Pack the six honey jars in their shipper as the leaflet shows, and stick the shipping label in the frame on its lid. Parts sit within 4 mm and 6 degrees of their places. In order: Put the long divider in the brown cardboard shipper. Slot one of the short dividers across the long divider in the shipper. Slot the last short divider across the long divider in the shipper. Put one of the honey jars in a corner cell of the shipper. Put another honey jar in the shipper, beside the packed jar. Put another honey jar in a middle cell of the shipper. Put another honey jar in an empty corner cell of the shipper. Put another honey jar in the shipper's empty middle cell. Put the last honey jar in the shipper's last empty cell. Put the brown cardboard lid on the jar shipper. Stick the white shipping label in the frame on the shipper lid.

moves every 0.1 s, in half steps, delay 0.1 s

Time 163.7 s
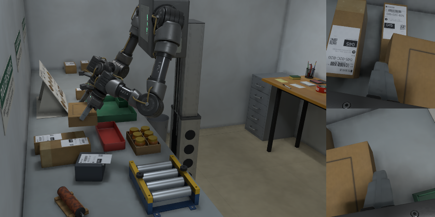C521 R396652661444582489474496597000e439621733 L411652607445582482474504596000e494620575

B489500502
B489500502
B490500502
B491500502
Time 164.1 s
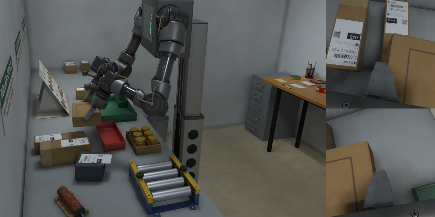C521 R400652662444582489474496596000e442621733 L415652607446582482473504596000e498620576

B491500502
B492500502
B493500501
B494500501
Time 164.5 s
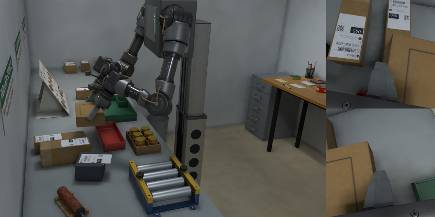C521 R404652662444582488473496596000e446621734 L419652608446582481473504596000e503620577

B495500501
B497500501
hold
hold
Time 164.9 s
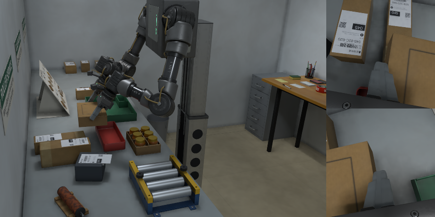C521 R406652662444582488473496596000e447621734 L421652608446582481473504596000e505620578

B499500500
B497500500
B496500500
B495500501
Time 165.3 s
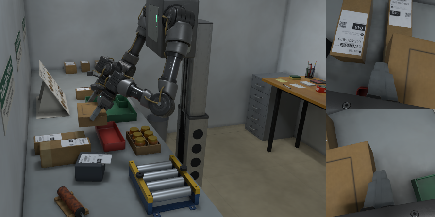C521 R406653662444582488473496596000e448621734 L421653608446582481473504596000e505620578

B494500501
B493500502
B492500502
B490500502
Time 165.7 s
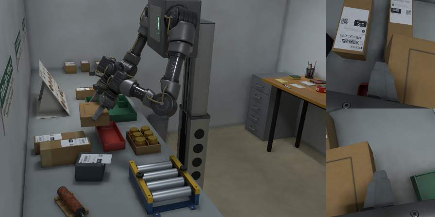C521 R409652662444582488473496596000e451621735 L425652609446582481472504596000e509620579

B490500502
B489500502
B489500502
B489500502
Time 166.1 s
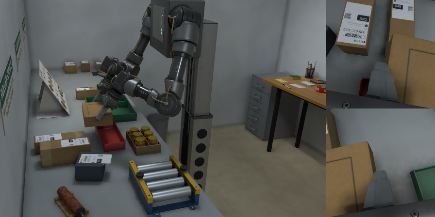C521 R413652663444582488472496596000e454621735 L429652609446582481472504596000e513620579

B490500502
B490500502
B490500502
B490500502
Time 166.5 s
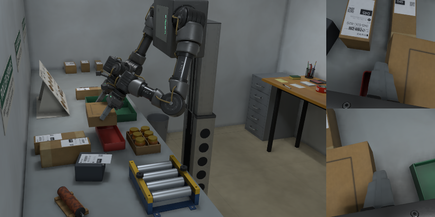C521 R417652664445582487472496596000e458621736 L433652610446582480471504596000e517620580

B491500502
B492500502
B493500501
B494500501
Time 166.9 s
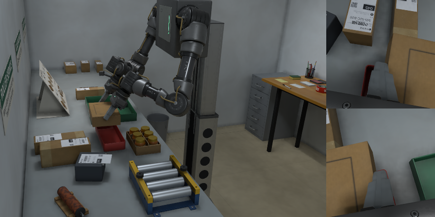C521 R421652664445582487471496596000e461621737 L438652610446582480471504596000e522620581

B496500501
B497500501
hold
hold
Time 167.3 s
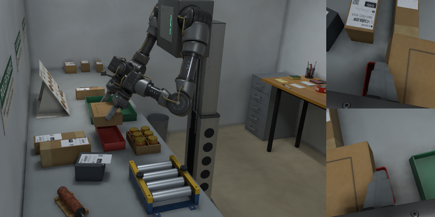C521 R423652664445582487471496596000e463621737 L440652611446582480470504595000e524620582

B499500500
B498500500
B496500500
B495500501
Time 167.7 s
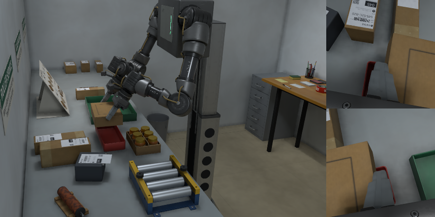C521 R424652664445582487471496596000e464621737 L440653611446582480470504595000e525620582

B493500501
B492500502
B491500502
B491500502
